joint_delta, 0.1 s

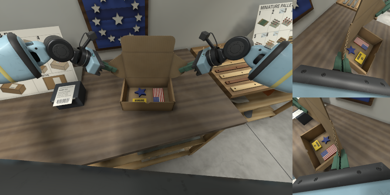R joints 104 43 -79 88 99 -50 -28, 626 -126 157, 31 64 -70, 91 -41 3, 2. L joints 114 54 -94 99 98 -39 -18, 605 184 157, 42 -59 -69, -83 -55 -3, 2. Torso joints 412. Base. Head 4 53. Camera 184 5 510, 61 4 -79, 7 -100 0

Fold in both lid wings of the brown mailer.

R519523456593345555739499 L512509475579289518778498 B500500500 E501500
